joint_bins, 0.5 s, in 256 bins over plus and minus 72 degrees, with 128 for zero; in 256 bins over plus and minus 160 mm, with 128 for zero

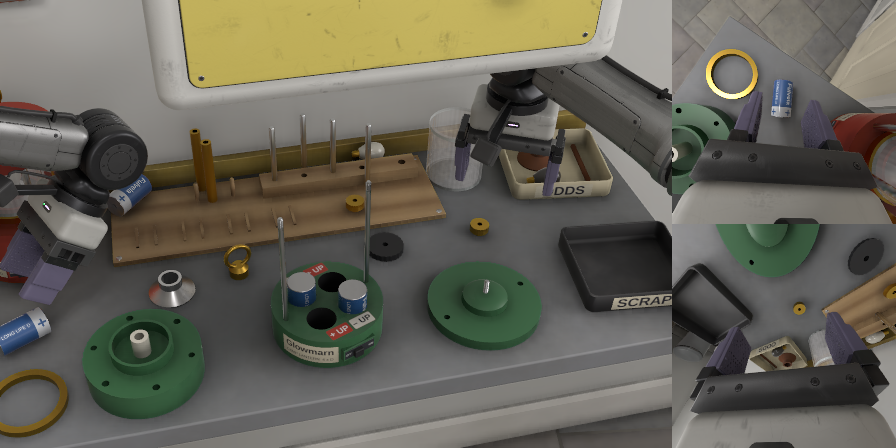R joints -21 23 -16 124 15 -96 54, 241 -239 130, 0 0 -100, 48 88 0, 94. L joints 29 45 -88 101 40 -106 4, 230 331 81, -33 62 -71, 91 42 -5, 50. Torso joints 584. Base. Camera -558 140 786, 74 -16 -65, -21 -98 0

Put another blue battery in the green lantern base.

128 128 128 128 128 128 128 255 126 125 128 120 125 133 130 136 128 128 128 128
